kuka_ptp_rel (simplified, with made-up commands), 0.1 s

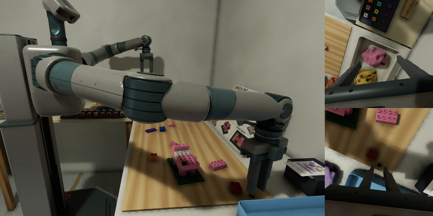R joints 85 54 -93 58 -89 83 -93, 683 -578 46, -1 0 -100, 99 12 -1, 34. L joints 122 67 -104 99 -76 103 -128, 539 479 291, 0 0 -100, -35 94 0, 128. Torso joints 636. Base. Camera 279 -931 429, 26 92 -28, 96 -27 2

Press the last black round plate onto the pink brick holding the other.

R: PTP_REL {A1 -0.46, A2 -0.07, A3 0.03, A4 -0.15, A5 -0.04, A6 -0.44, A7 -0.07}
